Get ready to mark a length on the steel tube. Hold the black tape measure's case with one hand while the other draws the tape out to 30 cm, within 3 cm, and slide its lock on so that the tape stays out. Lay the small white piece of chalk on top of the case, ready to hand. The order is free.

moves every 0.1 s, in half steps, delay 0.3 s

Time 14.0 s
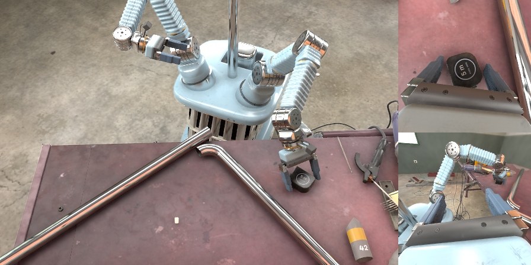C553 R474754528596516476481476405094e441736618 L574798413522577441405503468094e589744523

L495498506506542502500
L496496505506540502500
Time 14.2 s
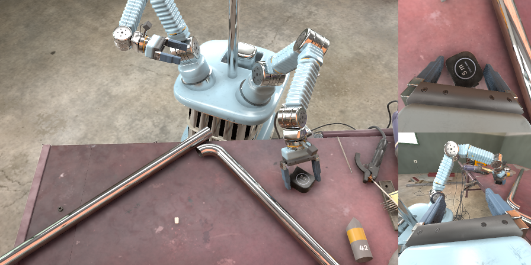C553 R474754528596516476481476405094e441736618 L573799413512580441401503485094e590744524

L493496505506542502500e524512496
L493498505506542502500
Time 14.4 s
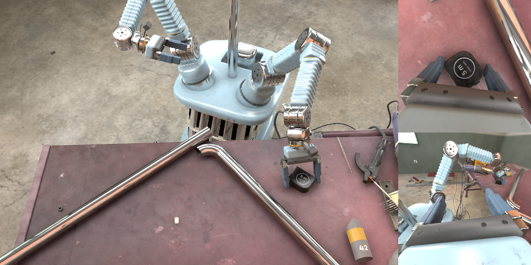C553 R474754528596516476481476405094e441736618 L573799413503581441400503498094e591744525

L495498506506538502500
L495498506504530501500
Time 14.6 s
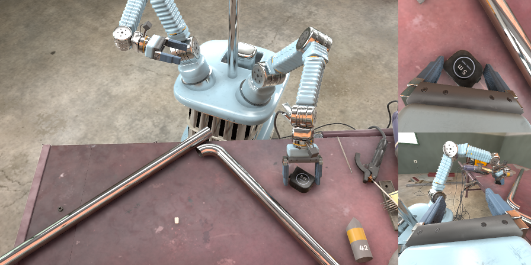C553 R474754528596516476481476405094e441736618 L572798413497582443400502508094e593745525

L497496503504520501500
hold
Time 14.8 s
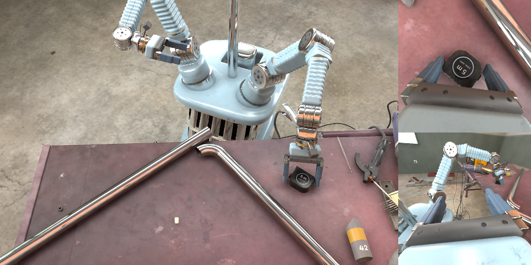C553 R474754528596516476481476405094e441736618 L571799414489583445402501522094e595747524

hold
L500498503
